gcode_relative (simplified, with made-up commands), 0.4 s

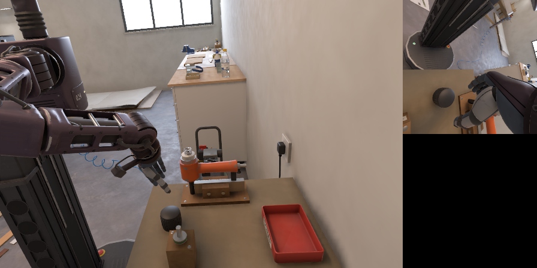R 343 -265 145, 39 -6 -92, -40 89 -23, 63, tips 13 1 105, 18 77 106, 3 77 106, -10 77 102, -23 78 91. Base. Camera 398 -809 524, 11 90 -41, 98 -15 -9

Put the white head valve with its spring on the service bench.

G91 G1 X7.3 Y12.7 Z47.5 A5.2 B-9.9 C-10.4 S62.4
